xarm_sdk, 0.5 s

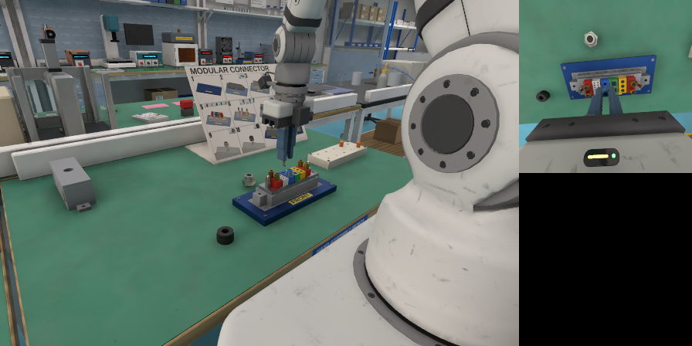R 440 -175 114, 1 -1 -100, 1 -100 1, 11. Base. Camera 26 275 346, 67 -61 -42, -66 -75 4
arm.set_servo_cartesian([439.6, -175.4, 113.8, 179.6, -0.5, 0.5])
arm.set_gripper_position(84)
base.move(0.0, 0.0, 0.0)

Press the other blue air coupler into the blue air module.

arm.set_servo_cartesian([439.7, -175.2, 102.1, 179.8, -0.6, 0.5])
arm.set_gripper_position(0)
base.move(-0.1, 0.0, 0.0)
